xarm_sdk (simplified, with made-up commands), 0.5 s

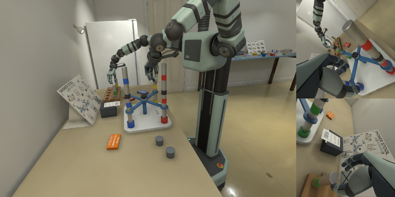R 545 -484 185, -1 0 -100, 75 67 0, 42, tips 13 12 104, 20 67 105, 5 67 105, -8 34 56. L 456 92 322, -2 1 -100, 4 100 1, 45, tips 13 -10 104, 20 -69 105, 5 -68 105, -8 -33 55. Base. Camera 779 717 521, -39 -83 -40, -90 44 -5
right.set_servo_cartesian([545.2, -483.5, 184.5, -179.7, -0.4, 131.7])
right.set_gripper_position(446)
right.move_thumb(12.7, 11.9, 104.1)
right.move_index(20.4, 66.9, 104.9)
right.move_middle(5.2, 66.6, 105.1)
right.move_ring(-8.3, 33.5, 55.6)
left.set_servo_cartesian([456.4, 92.3, 322.4, 179.6, -1.0, 177.9])
left.set_gripper_position(479)
left.move_thumb(12.7, -10.5, 104.1)
left.move_index(20.1, -68.6, 105.2)
left.move_middle(5.5, -68.3, 105.1)
left.move_ring(-8.3, -33.5, 55.4)
base.move(0.0, 0.0, 0.0)

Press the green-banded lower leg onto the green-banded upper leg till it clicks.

right.set_servo_cartesian([543.6, -482.5, 158.0, -179.8, -0.4, 131.7])
right.set_gripper_position(444)
right.move_thumb(12.9, 12.0, 104.1)
right.move_middle(5.1, 66.4, 105.0)
right.move_ring(-8.3, 33.5, 55.7)
left.set_servo_cartesian([456.5, 92.1, 322.4, 179.7, -0.9, 177.9])
left.set_gripper_position(478)
left.move_thumb(12.3, -10.7, 104.1)
left.move_index(20.1, -68.8, 105.2)
base.move(0.1, 0.0, 0.0)
